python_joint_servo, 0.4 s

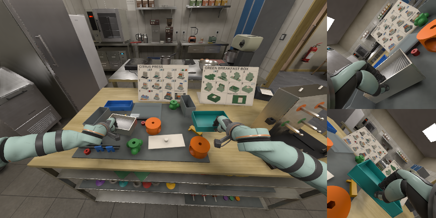R joints 38 62 -29 135 51 -96 92, 501 -224 161, 37 0 -93, 93 0 37, 0, tips 13 33 104, 18 44 106, 4 45 105. L joints 62 76 -72 118 35 -70 111, 556 286 82, 33 5 -94, -94 -11 -34, 0, tips 11 -29 104, 18 -40 105, 3 -43 105. Torso joints 232. Base. Camera 158 4 548, 78 3 -63, 3 -100 0
right.servo_j([0.668, 1.087, -0.512, 2.349, 0.882, -1.669, 1.612])
right.gripper.move(0.000)
right.move_thumb(0.013, 0.033, 0.104)
right.move_index(0.018, 0.044, 0.106)
right.move_middle(0.004, 0.045, 0.105)
left.servo_j([1.078, 1.322, -1.250, 2.054, 0.614, -1.220, 1.931])
left.gripper.move(0.000)
left.move_thumb(0.011, -0.029, 0.104)
left.move_index(0.018, -0.040, 0.105)
left.move_middle(0.003, -0.043, 0.105)
torso.move(0.232)
base.move(0.000, 0.000, 0.000)

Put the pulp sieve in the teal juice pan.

right.servo_j([0.665, 1.086, -0.514, 2.349, 0.875, -1.665, 1.611])
right.move_thumb(0.015, 0.044, 0.100)
right.move_index(0.017, 0.034, 0.102)
right.move_middle(0.004, 0.039, 0.102)
left.servo_j([1.235, 1.433, -1.180, 2.157, 0.885, -1.298, 1.842])
left.move_thumb(0.015, -0.043, 0.099)
left.move_index(0.017, -0.037, 0.103)
left.move_middle(0.004, -0.040, 0.103)
torso.move(0.233)
